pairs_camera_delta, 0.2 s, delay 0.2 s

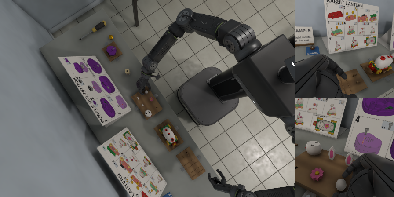R -10 -43 1276, 30 50 81, -82 57 -5, 21, tips 13 16 105, 13 62 105, 5 36 62, -8 34 56, -18 33 50. L 352 398 1103, -21 -67 71, 88 -45 -16, 21, tips 13 -16 105, 13 -63 106, 5 -36 62, -9 -34 55, -18 -33 50. Base. Camera 2058, 1 -9 -100

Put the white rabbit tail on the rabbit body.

R: position x=+0 y=+0 z=+0 grip=-11 thumb thumb_x=+0 thumb_y=+9 thumb_z=+0 index index_x=+0 index_y=-8 index_z=+0 middle middle_x=+0 middle_y=+0 middle_z=+1 ring ring_x=+1 ring_y=+0 ring_z=+0 little little_x=+1 little_y=+0 little_z=+0 | L: position x=+0 y=+0 z=+0 thumb thumb_x=+0 thumb_y=+0 thumb_z=+0 index index_x=+0 index_y=+1 index_z=+0 middle middle_x=+0 middle_y=+0 middle_z=+0 little little_x=+0 little_y=+0 little_z=+0 | base forward=+0 left=+0 turn_left=+0.0
